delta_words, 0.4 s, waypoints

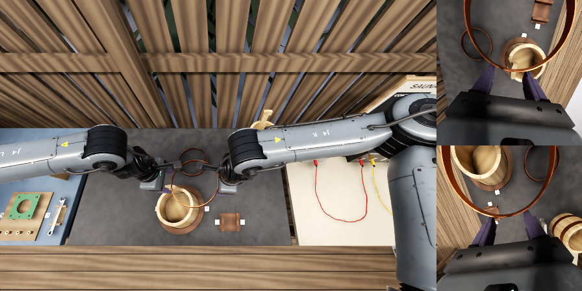R 11 614 125, -18 98 0, 5 1 100, 60. L -178 612 134, 18 98 -1, -5 0 -100, 60. Base. Head 0 66. Camera 1709, 0 91 41, 100 0 0

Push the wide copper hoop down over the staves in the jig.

R left 94 down 20 near 30 tipaway 1 ccw 2 tipleft 2 close 1 L left 77 down 21 near 38 ccw 2 tipright 1 close 1 B500500500
